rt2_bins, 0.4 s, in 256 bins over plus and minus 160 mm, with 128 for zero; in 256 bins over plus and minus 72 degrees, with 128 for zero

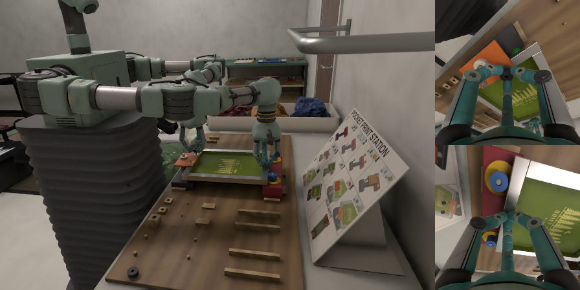R 625 11 98, 0 0 -100, -95 31 0, 0, tips 0 -8 147, 7 3 147, -6 3 147. L 364 67 118, -1 0 -100, 11 99 0, 18, tips 0 14 146, 14 -9 146, -17 -10 146. Base. Camera 661 -829 521, -21 90 -39, 98 21 -6

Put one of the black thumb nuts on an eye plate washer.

0 128 128 128 128 128 128 255 128 130 127 125 127 126 131 127 126 128 129 127 128 128 128 250 128 128 128 128 128 128 128 128 128 128 128 128
